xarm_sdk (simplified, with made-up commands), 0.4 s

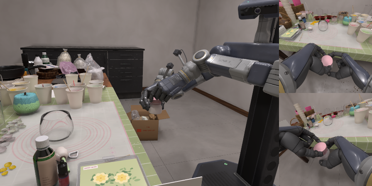R 539 2 39, 4 80 -59, 100 0 7, 47, tips 15 15 124, 25 78 125, 6 77 125, -10 43 56, -22 42 51. L 537 12 79, 25 -50 -82, -89 -45 0, 24, tips 16 -19 124, 15 -74 125, 6 -43 66, -10 -40 58, -21 -40 53. Camera 805 706 321, -26 -92 -28, -96 26 2
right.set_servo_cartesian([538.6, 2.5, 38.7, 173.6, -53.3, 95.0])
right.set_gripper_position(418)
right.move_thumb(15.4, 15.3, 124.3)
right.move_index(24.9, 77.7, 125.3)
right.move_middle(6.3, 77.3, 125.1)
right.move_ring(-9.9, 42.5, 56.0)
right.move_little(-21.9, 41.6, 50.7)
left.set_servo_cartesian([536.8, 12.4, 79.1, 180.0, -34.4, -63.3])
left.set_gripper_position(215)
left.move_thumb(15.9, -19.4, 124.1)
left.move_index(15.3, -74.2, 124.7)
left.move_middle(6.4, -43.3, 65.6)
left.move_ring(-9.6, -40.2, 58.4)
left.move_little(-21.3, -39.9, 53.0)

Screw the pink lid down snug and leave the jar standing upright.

right.set_servo_cartesian([538.2, 2.7, 39.0, 173.6, -53.3, 95.2])
right.set_gripper_position(286)
right.move_thumb(18.8, 50.3, 114.4)
right.move_index(22.5, 59.5, 121.8)
right.move_middle(5.9, 60.0, 119.5)
right.move_ring(-10.0, 42.7, 55.7)
right.move_little(-21.5, 41.7, 50.6)
left.set_servo_cartesian([538.5, 11.4, 78.5, 180.0, -34.5, -92.1])
left.set_gripper_position(86)
left.move_thumb(18.4, -52.7, 113.7)
left.move_index(19.6, -41.9, 113.8)
left.move_middle(6.4, -44.3, 63.2)
left.move_ring(-9.6, -40.7, 57.3)
left.move_little(-21.0, -40.2, 52.5)
